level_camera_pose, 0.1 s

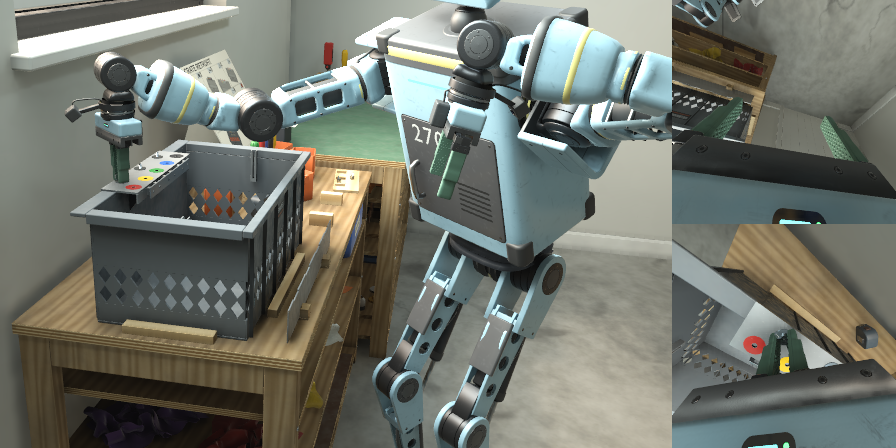R -413 450 1393, 0 100 0, -67 0 74, 12. L 181 320 1058, -21 98 1, -3 0 -100, 110. Base. Camera 703, 2 36 93, 100 -5 0
R397613598500600500433500574012 L545580514479598501497500400110 B500500500

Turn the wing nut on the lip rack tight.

R397612598500600500429500571006
